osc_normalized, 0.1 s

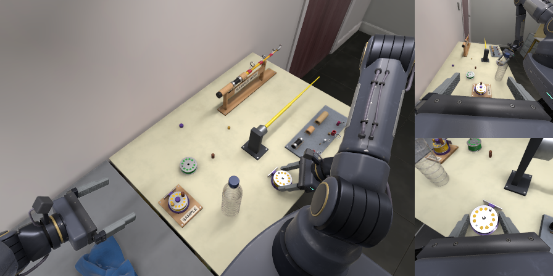R 235 -362 28, 60 34 -72, 49 -87 0, 67. L 457 86 277, -8 -93 -35, -100 8 2, 110. Base. Camera 122 108 882, 41 -40 -82, -73 -69 -2

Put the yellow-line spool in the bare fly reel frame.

[0.000, 0.000, 0.000, 0.000, 0.000, 0.000, -0.39, 0.000, 0.000, 0.000, 0.000, 0.000, 0.000, -1.00, 0.000, 0.000, 0.000]
